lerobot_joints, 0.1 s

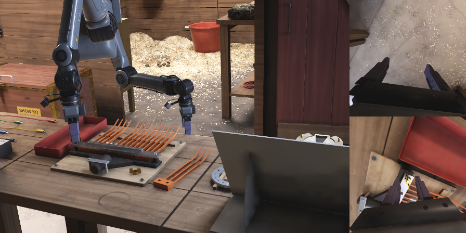R joints 8 139 -113 123 8 16 71, -72 -602 928, 0 0 -100, -7 100 0, 40. L joints 10 -9 -41 80 -5 -94 47, 385 -72 699, 0 0 -100, 0 100 0, 94. Torso joints 396. Base. Camera 143 -2182 1561, 8 93 -35, 99 -11 -6
{"right_j1.pos": 7.8, "right_j2.pos": 139.3, "right_j3.pos": -112.8, "right_j4.pos": 123.5, "right_j5.pos": 7.7, "right_j6.pos": 15.6, "right_j7.pos": 71.0, "right_grip.pos": 43, "left_j1.pos": 9.7, "left_j2.pos": -8.9, "left_j3.pos": -40.8, "left_j4.pos": 80.5, "left_j5.pos": -5.2, "left_j6.pos": -93.6, "left_j7.pos": 46.8, "left_grip.pos": 100, "t1.pos": 396.3, "forward.pos": 0.0, "left.pos": 0.0, "turn_left.pos": 0.0}

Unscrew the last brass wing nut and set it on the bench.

{"right_j1.pos": 7.9, "right_j2.pos": 139.3, "right_j3.pos": -113.0, "right_j4.pos": 123.3, "right_j5.pos": 7.8, "right_j6.pos": 15.7, "right_j7.pos": 70.9, "right_grip.pos": 44, "left_j1.pos": 9.7, "left_j2.pos": -8.9, "left_j3.pos": -40.8, "left_j4.pos": 80.5, "left_j5.pos": -5.2, "left_j6.pos": -93.6, "left_j7.pos": 46.8, "left_grip.pos": 100, "t1.pos": 396.3, "forward.pos": 0.1, "left.pos": -0.1, "turn_left.pos": 0.0}
